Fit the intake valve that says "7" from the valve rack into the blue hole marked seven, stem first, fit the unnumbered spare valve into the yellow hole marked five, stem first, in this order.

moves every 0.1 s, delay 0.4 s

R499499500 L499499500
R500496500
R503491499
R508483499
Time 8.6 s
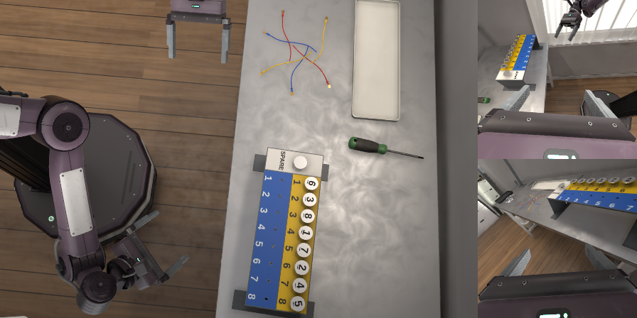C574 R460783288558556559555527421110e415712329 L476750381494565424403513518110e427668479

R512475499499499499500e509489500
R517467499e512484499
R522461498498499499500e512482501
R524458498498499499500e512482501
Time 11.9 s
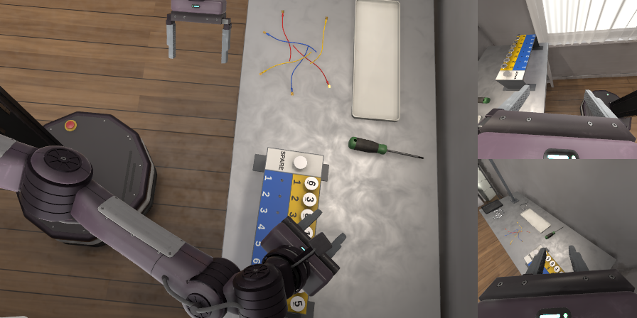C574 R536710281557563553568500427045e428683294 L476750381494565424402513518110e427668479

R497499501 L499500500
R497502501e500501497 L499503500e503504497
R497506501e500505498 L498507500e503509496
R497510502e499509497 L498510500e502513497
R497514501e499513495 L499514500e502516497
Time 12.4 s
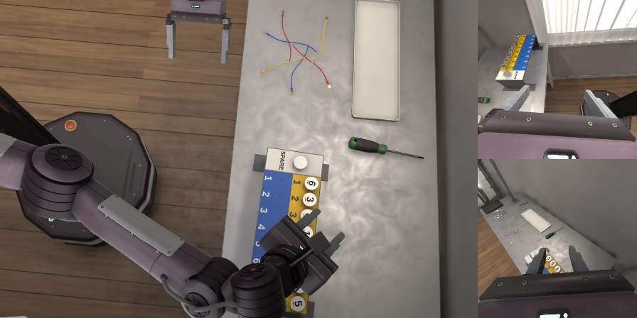C574 R536710281557563553568500427045e428683295 L476750381494565424402513518110e427668479

R497518501e499517496 L499519500e502521497
R497521501e499519496 L499522500e503523497
R497524501e499521496 L499525501e503524496
R497526501e499521496 L498526500e503526496
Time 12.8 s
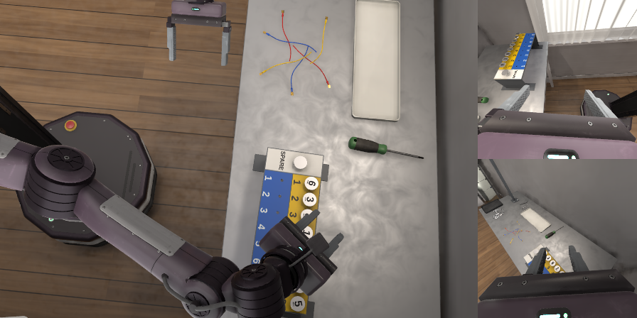C574 R536713281557563553568500427045e428687295 L476754381494565424403513518110e427671479

R497524501e499520496 L498524500e503525496
R497521501e499519496 L499521500e503523497
R497519501e500519497 L499520500e502522497
R497520502e499519497 L498522500e502523497
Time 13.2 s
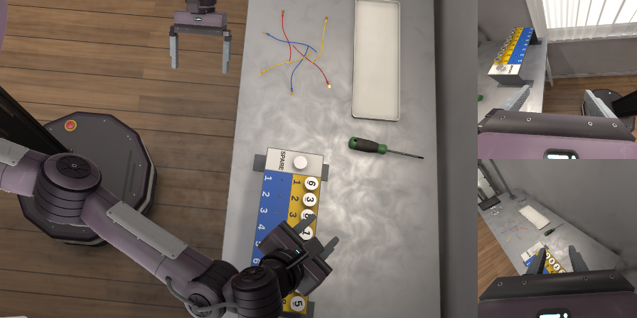C574 R536723281557563553568500427045e428697295 L476764381494565424402513518110e427680479

R497519502e499518496 L498520501e502522497
R497519501e499518496 L499519501e502522497
R497520501e499519496 L499521500e502523497
R497521501e499519496 L499522500e503523497
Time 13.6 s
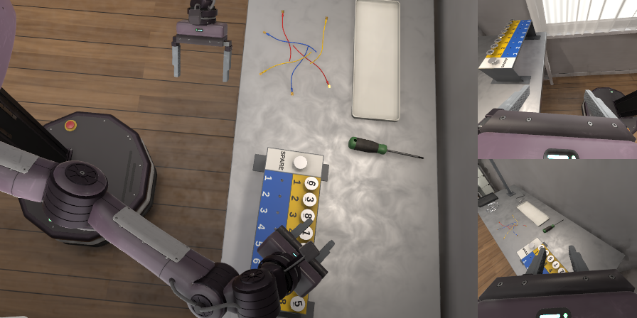C574 R536734281557563553568500427045e428707295 L476774381494565424402513518110e428691478

R497521501e499519497 L499521500e503523497
R497518501e500518497 L499519500e502521497
R497518501e500518497 L499519500e502521498
R497521501e499519496 L498522500e502523497
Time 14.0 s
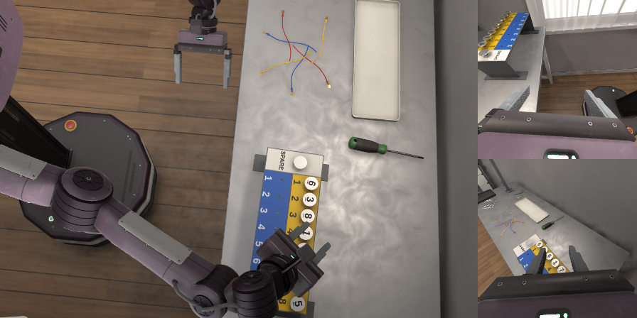C574 R536744281557563553568500427045e428716295 L476784381494565424402513518110e428701478

R498520501e499518496 L498520500e502522498
R498519501e500519497 L499520500e502522497
R497520501e500520497 L499521501e502523497
R497521501e499520497 L499521501e502523497
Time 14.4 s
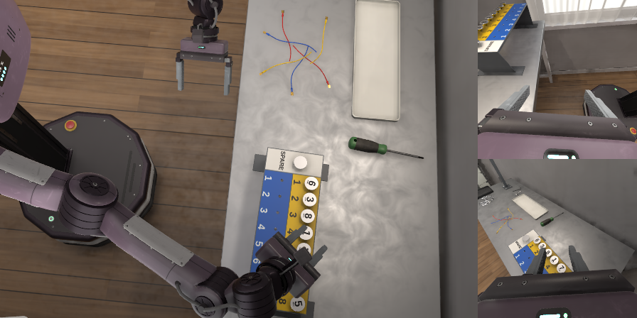C574 R536753281557563553568500427045e428726295 L476794381494565424402513518110e428710478

R497521501e499520496 L499521500e502523497
R498520501e499519497 L499521500e502523497
R498521501e499520497 L499521500e502523497
R497519502e500519497 L499520500e502523498
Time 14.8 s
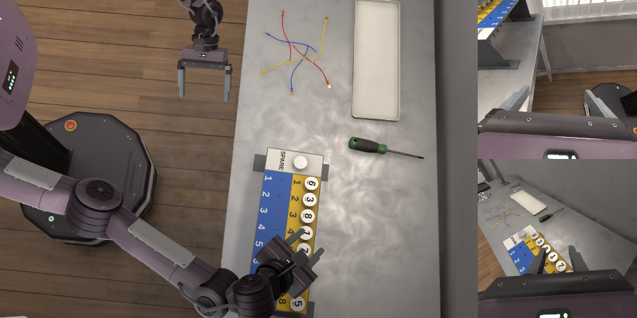C574 R536763281557563553568500427045e428736295 L476804381494565424402513518110e428720478

R497517501e500518497 L499517500e501521498
R498512501e500515497 L499513500e501518499
R497508501e500509497 L499509500e502512498
R497504501e499503497 Le502506497
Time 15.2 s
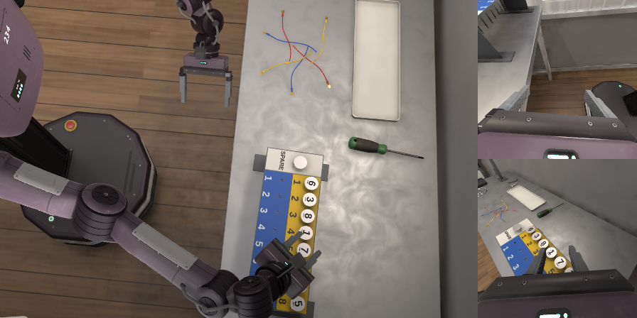C574 R536773281557563553568501427045e428746295 L476813381494565424402513518110e428730478

Re499499497 L499501501
hold
hold
hold
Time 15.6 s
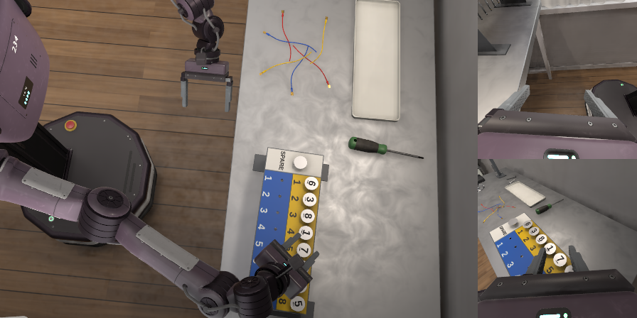C574 R536779281557563553568501427045e428753295 L476820381494565424402512518110e427737479

hold
hold
hold
R498503500
R499508500
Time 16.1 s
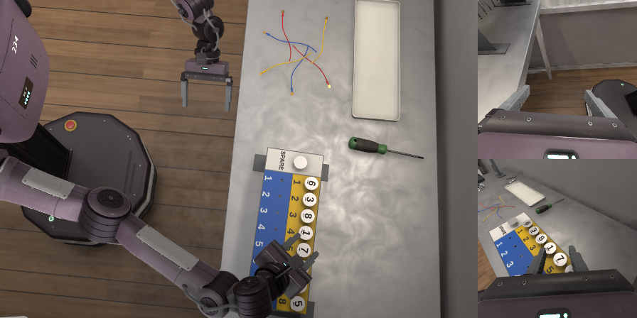C574 R536780281557563553568500427045e428753295 L476820381494565424402513518110e427737479

R499512500
R500514500
R499513500
R498510500
R497508501
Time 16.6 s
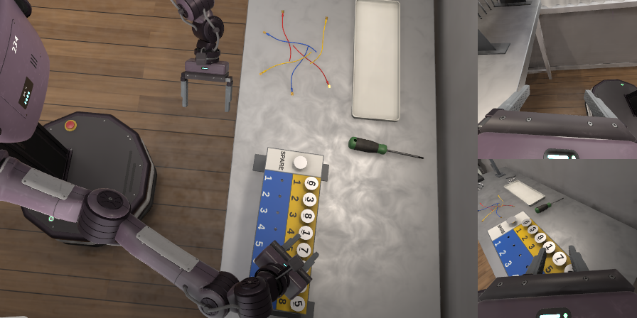C574 R536782281557563553568501427045e428753294 L476820381494565424402513518110e427737479

R497506502
R497503502
hold
hold
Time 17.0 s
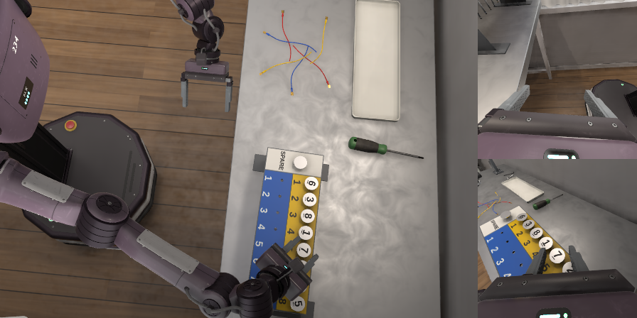C574 R537787280557563553568501427045e427754292 L476820381494565424402513518110e427737479

R497499501499500500460
R497499501499500500460
R497499501500500500460
hold
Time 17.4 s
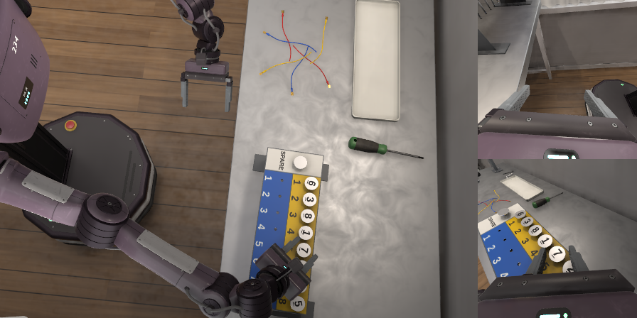C574 R537790281557563553568500427045e426755292 L476820381494565424402513518110e427737479

hold
R497498501500500500466
hold
hold
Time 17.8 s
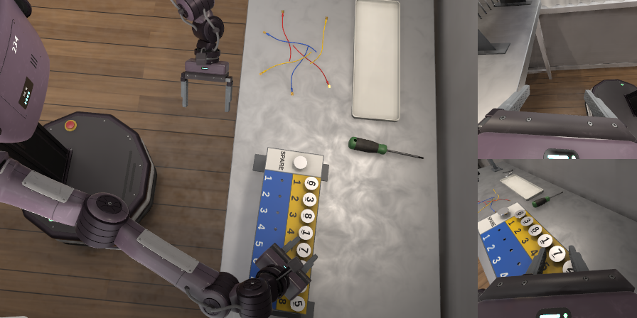C574 R537790281557563553568500427041e426755292 L476820381494565424402513518110e427737479

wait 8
R497493501
R497486501
R497476501
R497469502e504487499
R497465502e503485499
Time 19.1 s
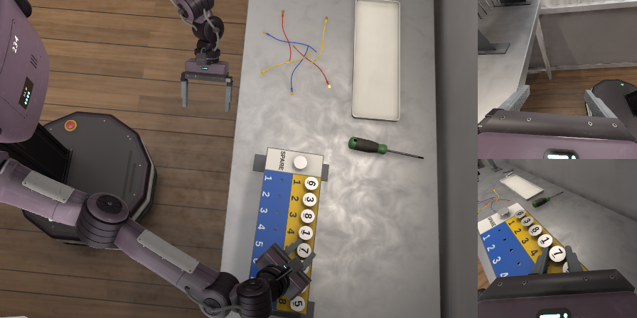C574 R537790281557563553568500427032e426755292 L476820381494565424402513518110e427737479

R496464502e503484499
R496464503501500500500e502483497
R496467503501501500500 L499499500
R494474499501503500500
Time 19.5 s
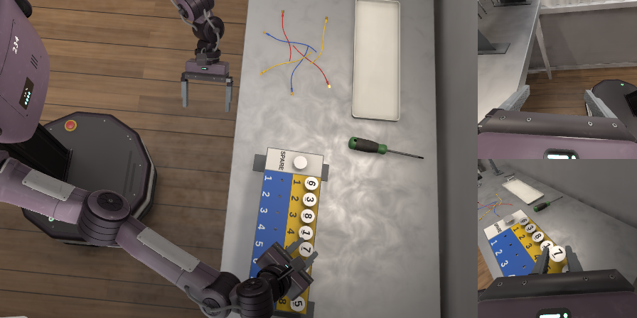C574 R537781280557563552568500426032e428752294 L476820381494565424402512518110e427737479

R491481496500506500500
R488489493500509500500 L499500500
R487493492500510500500
R488497492500510500500
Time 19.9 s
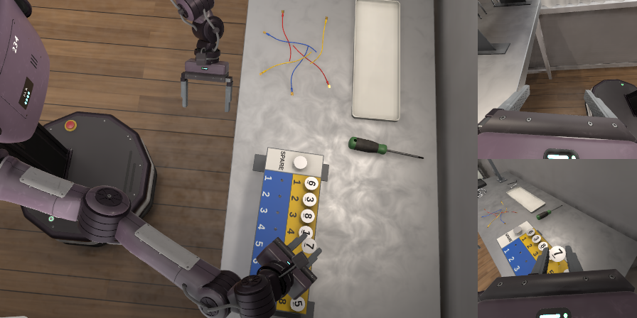C574 R536766280557563552567500426032e429747295 L476820381494565424402513518110e427737479

R488499493500509500500
R489499493500508500500
R489499493500509500500
R486500490500513500500e494520515
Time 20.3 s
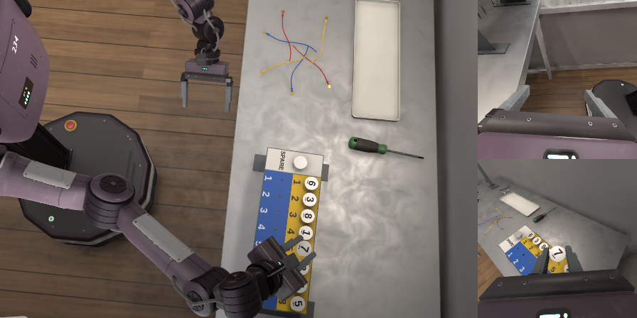C574 R532760278563563544557500418032e430752303 L476820381494565424402512518110e427738479

R483499487500516500500e491525517
R481499486500517500500e489526513
R481500487500516500500
R483502488500513500500
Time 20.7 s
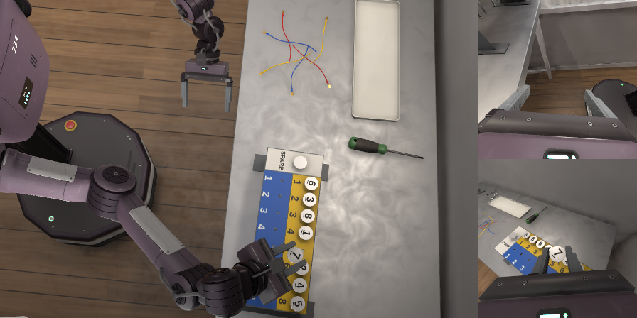C574 R528760274569563535545500411032e429758309 L476820381494565424402513518110e427737479

R485506490500509500500
R490510494500506500500
R494511497
R497507499
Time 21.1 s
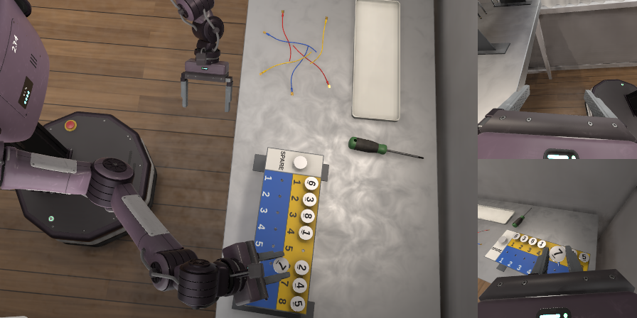C574 R520760268576563517521500402032e425769316 L476820381494565424402513518110e427737479

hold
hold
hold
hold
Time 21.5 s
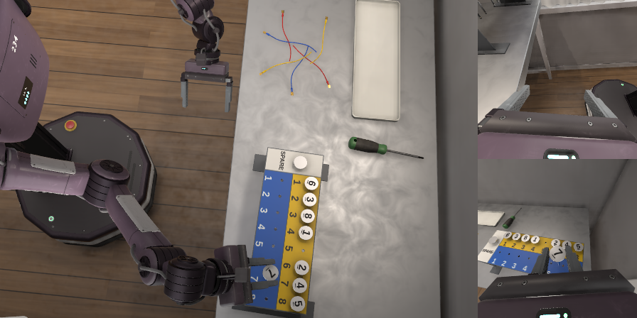C574 R516765265577563509511500401032e421775317 L476820381494565424402513518110e427737479

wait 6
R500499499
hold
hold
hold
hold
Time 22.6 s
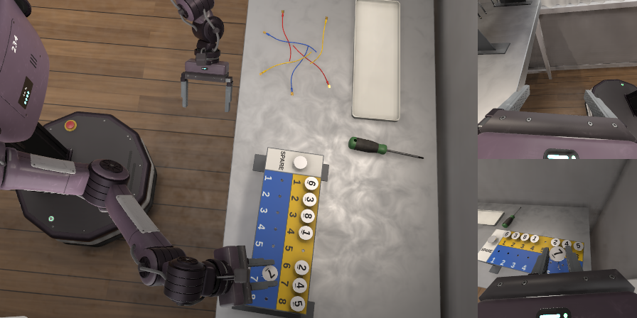C574 R516765265577563509512500401032e421775317 L476820381494565424402513518110e427737479

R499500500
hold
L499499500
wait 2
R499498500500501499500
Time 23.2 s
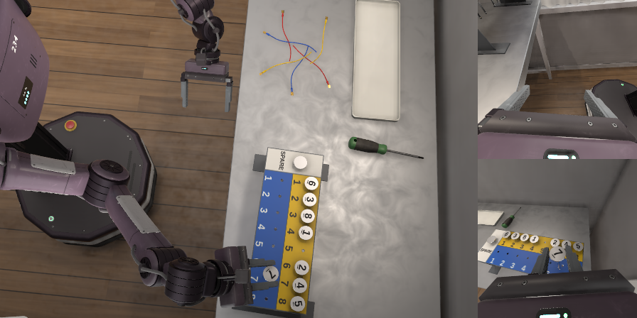C574 R516765265577563509512500401032e421775317 L476820381494565424402513518110e427737479

R499498500500501497500
R499499500500500496500
R498499500499500495500
R498499500499500495500
R498499500500500495500
R498498499500500496500
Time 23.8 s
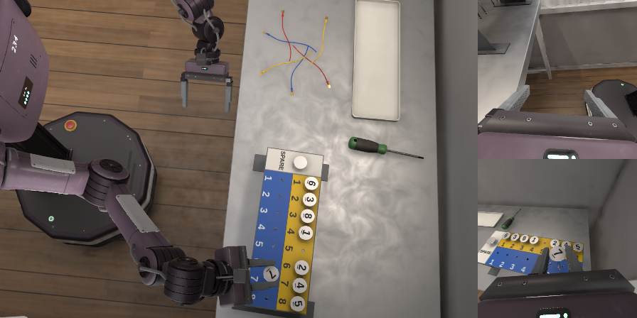C574 R516765265579561509511500401032e421776318 L476820381494565424402513518110e427737479

R499498500
R500499500500500499500
hold
hold
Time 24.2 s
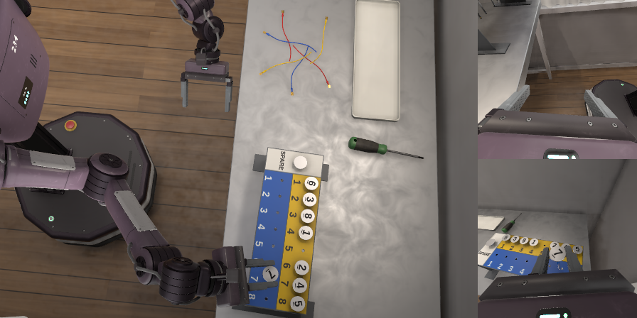C574 R516765265583555508511498401032e420776321 L476820381494565424402513518110e427737479

hold
hold
hold
hold
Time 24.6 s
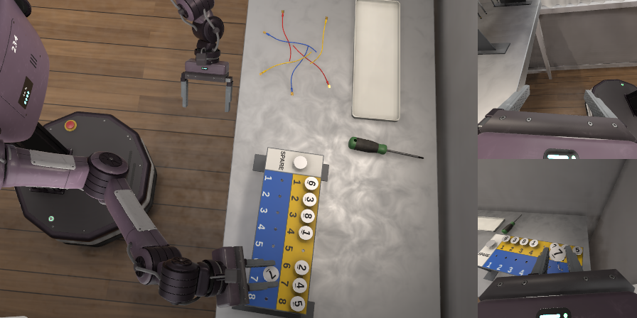C574 R516765265584554508511498401032e420776322 L476820381494565424402513518110e427737479

R498499500
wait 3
R499500497
R499501495
R499502495
R499503496
R499503498
R498504499
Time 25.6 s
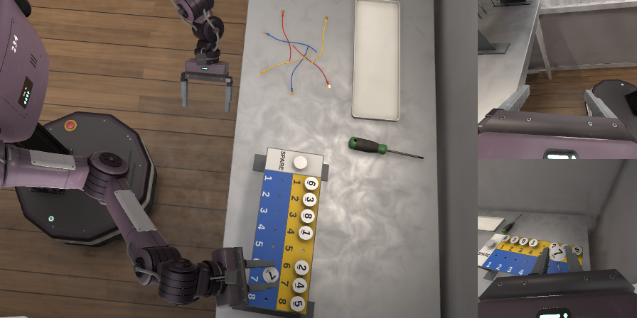C574 R516765264584554508511498401032e420776322 L476820381494565424402513518110e427737479

R498505500
R499505500e500501503
R499504500e500501503
Re499502499
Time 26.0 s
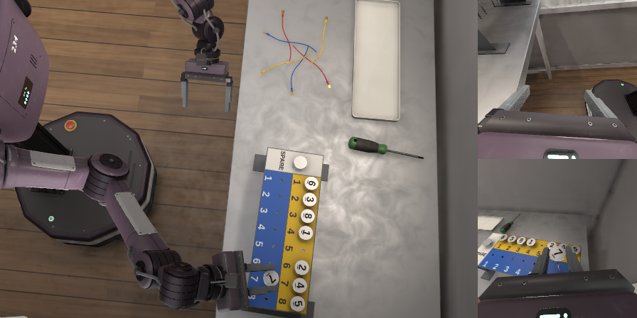C574 R516767263584554508511498401032e420776321 L476820381494565424402513518110e427737479

hold
hold
hold
R500500500
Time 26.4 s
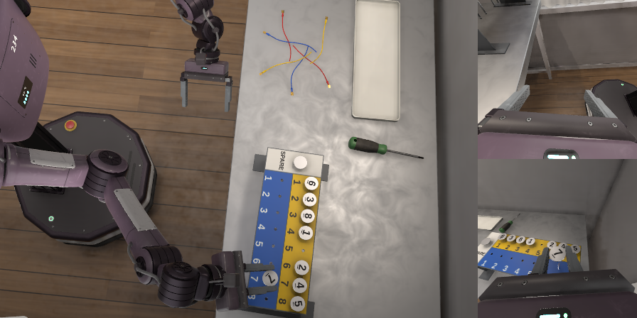C574 R516768263584554508511497401032e420777323 L476820381494565424402513518110e427738479

R500495500
R500491496
R499490492
R498493494
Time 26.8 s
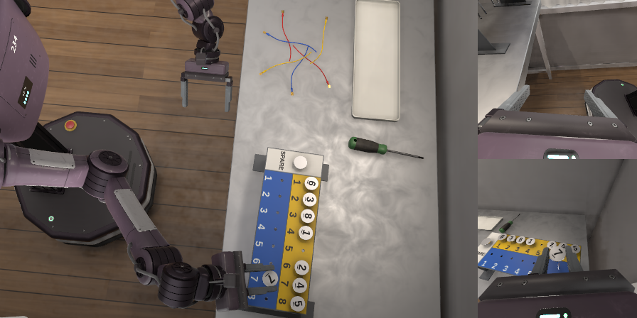C574 R516768263584554508511498401032e420777323 L476820381494565424402513518110e427738479

hold
hold
hold
hold
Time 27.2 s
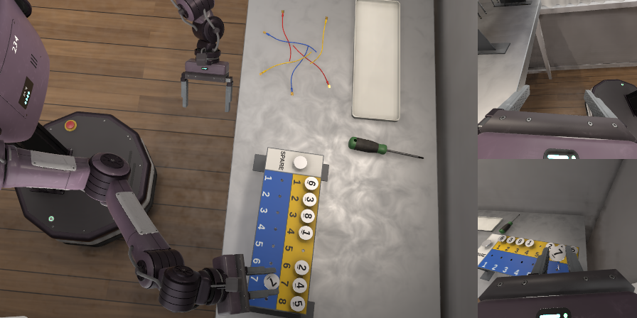C574 R516765261584554508511498401032e422775321 L476820381494565424402513518110e427738479

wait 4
R499501503
R499503505
R499504505
R498503504
R498503502
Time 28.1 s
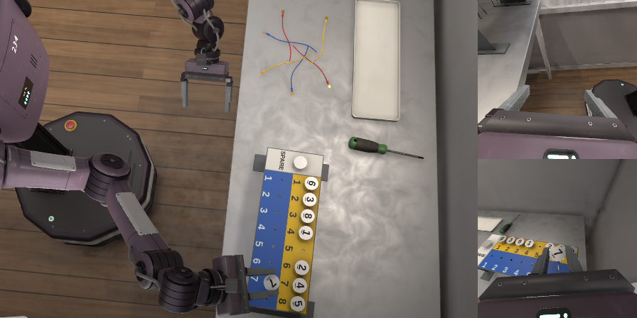C574 R516765261584554508511498401032e422775321 L476820381494565424402513518110e427737479

R499502500
R499502500
R499502500
hold
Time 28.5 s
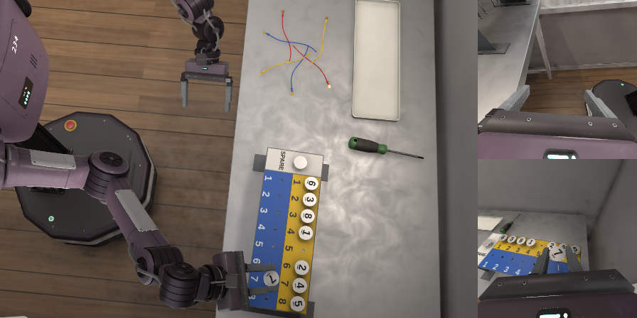C574 R516767263584554508511498401032e421776322 L476820381494565424402513518110e427738479

R499501500
R499503500
R499504499
R499502499
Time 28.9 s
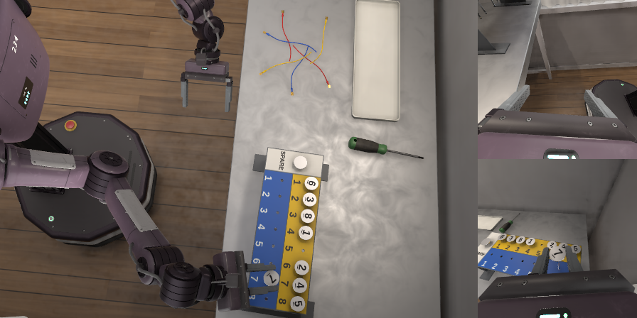C574 R516768263584554508511498401032e420777323 L476820381494565424402513518110e427738479

hold
hold
R498499500
hold
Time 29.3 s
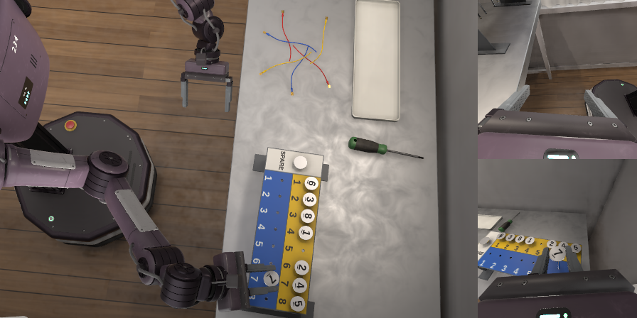C574 R517770263583554508511498401032e420777323 L476820381494565424402513518110e427738479

hold
R499503500500500501500
R499509500500500504500
R498516500500500507500
R498521500500500508500
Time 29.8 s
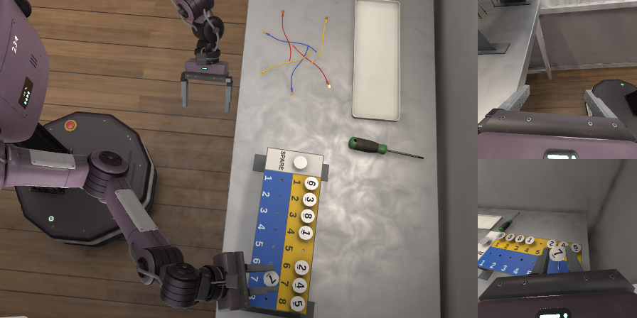C574 R516770263584554508511498401032e420777323 L476820381494565424402513518110e427738479

R498526500
R498528500
R498525500500500498500
R498517500500500497500
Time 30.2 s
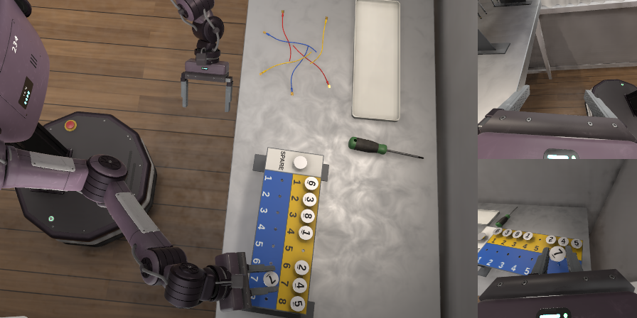C574 R516775263579560508511499401032e419779321 L476820381494565424402513518110e427737479

R498512500e497504499
R499508500
R499504500
hold
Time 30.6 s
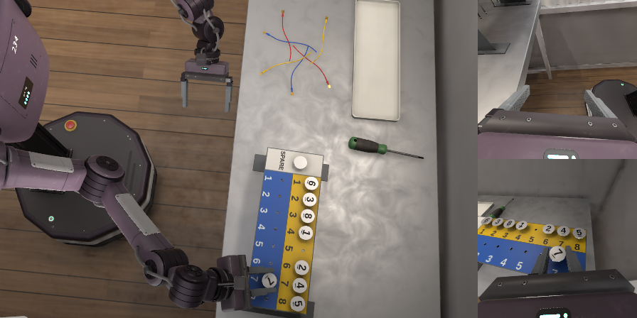C574 R516787263579561508511499401032e416782322 L476820381494565424402513518110e427738479

hold
R499501500500500500513
hold
hold
hold
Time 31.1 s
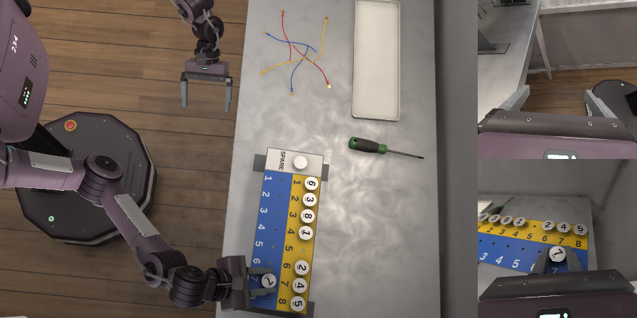C574 R516790263580560508511499401032e415783322 L476820381494565424402513518110e427737479

hold
R499499500
hold
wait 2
Re499501493
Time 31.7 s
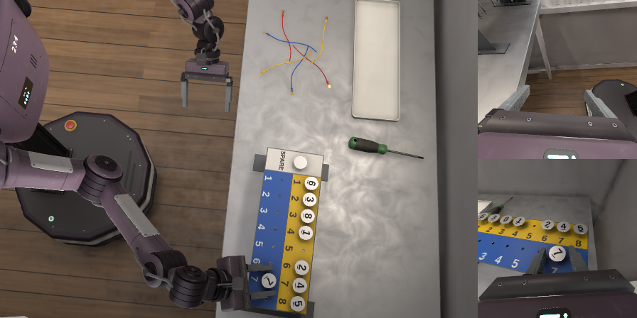C574 R516790263580560508511499401045e415783322 L476820381494565424402513518110e427738479

hold
R498496500e500501493
R499489500
R500482502
R501477507
R504478518
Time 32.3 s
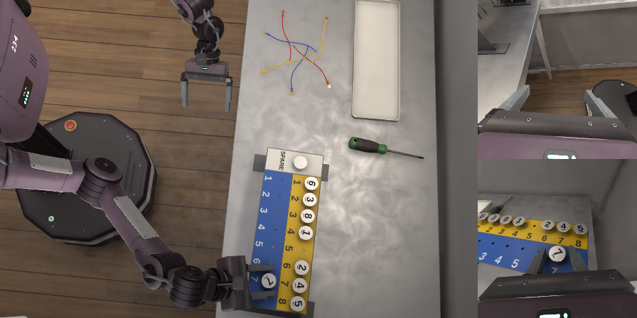C574 R516790263580560508511499401045e415784321 L476820381494565424402513518110e427737479

R509484532500499500500
R513493544500496500500
R514498549500492500500
R514500550500488501500
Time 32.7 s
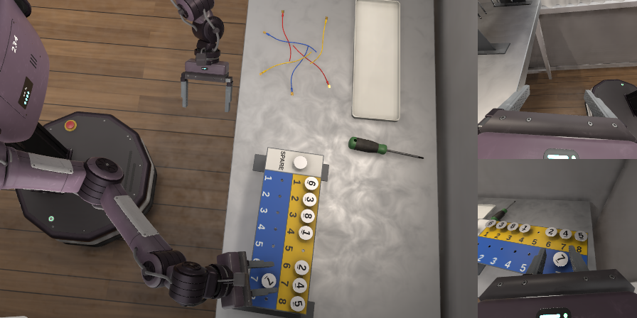C574 R517782265580560508511499401045e416783321 L476820381494565424402513518110e427737479

R513500550500484501500
R512500549500482501500
R512500548500482501500e511485503
R511500547500483501500e511486498
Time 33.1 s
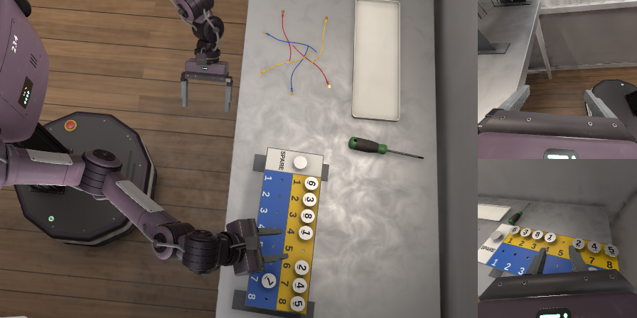C574 R523780285578560515520499402045e415783326 L476820381494565424402513518110e427737479

R510501547500483501500e511485499
R511500547500484501500
R511500546500486500500
R509500538500489500500
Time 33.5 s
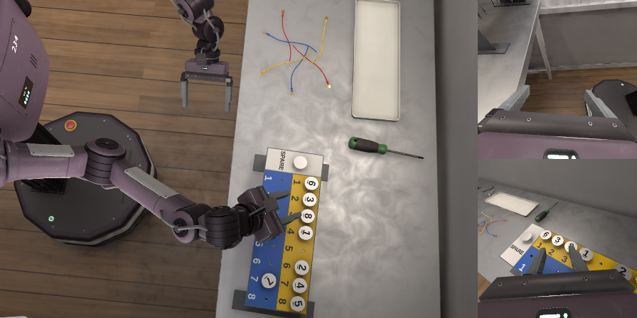C574 R530780307570562535545499411045e419777331 L476820381494565424402513518110e427737479

R505500526500493500500
R502499513500497500500
R500499505
hold
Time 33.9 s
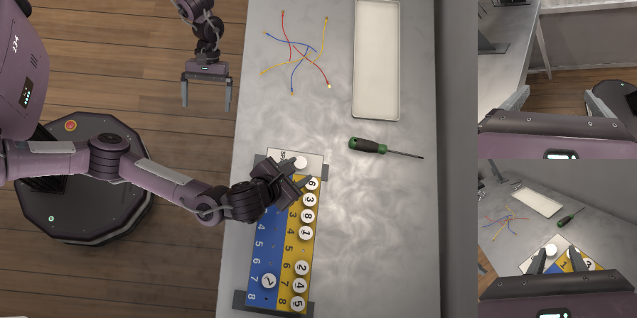C574 R536781328560563550564499423045e423771332 L476820381494565424402513518110e427738479

hold
hold
hold
hold
